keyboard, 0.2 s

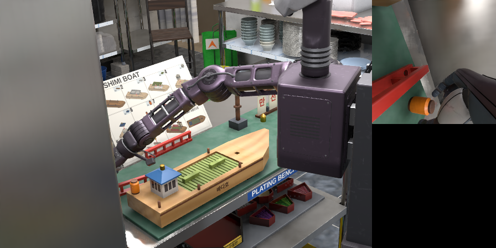R -309 803 1379, -39 81 43, -75 -1 -66, 27, tips 13 12 104, 12 67 105, 5 36 62, -8 34 55, -18 33 50. Base. Camera 1673, -3 42 91, 100 7 0

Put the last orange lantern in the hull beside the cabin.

> f6
